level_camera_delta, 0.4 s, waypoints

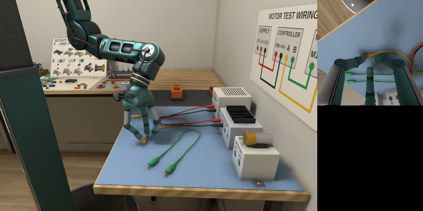R -52 330 562, 14 98 -10, 88 -8 47, 26, tips 0 -22 153, 19 11 152, -18 11 152. Base. Camera 364, -1 39 92, 100 3 0

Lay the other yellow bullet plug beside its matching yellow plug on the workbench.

R500475500500500500501t500499500i499500500m500499499 B500500500
